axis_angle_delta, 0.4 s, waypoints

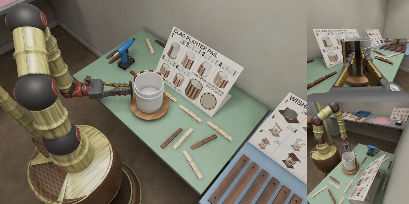R 396 63 156, 71 -70 0, -70 -71 0, 18. Base. Camera 23 -472 1001, 40 38 -83, 69 -72 0

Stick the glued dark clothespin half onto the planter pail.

position: 0.2 -0.4 -0.4; rotation: -0.10 0.11 0.99 0.5; gripper: 1.6
